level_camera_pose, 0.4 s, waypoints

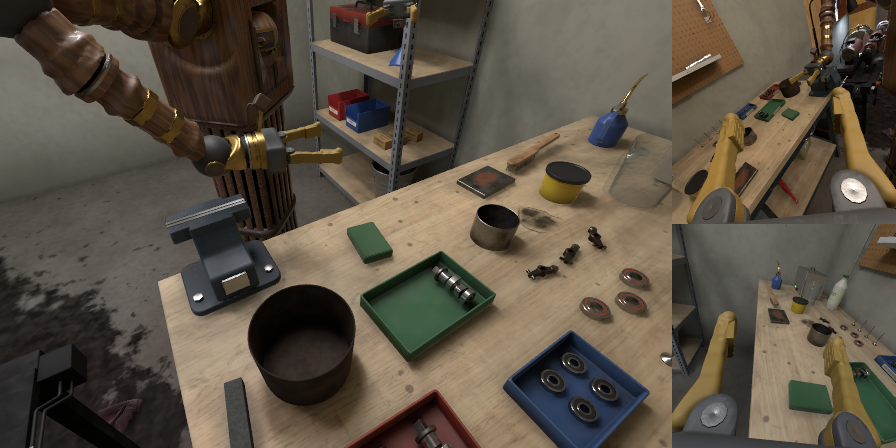R -26 291 583, 93 7 36, 35 3 -93, 100. L 139 142 967, -33 7 -94, -94 10 33, 100. Camera 494, -1 65 76, 100 2 0
R493573396593507536535503407100 L535536492467507406406510533100

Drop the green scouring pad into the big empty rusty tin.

R509586395574556539544504410100
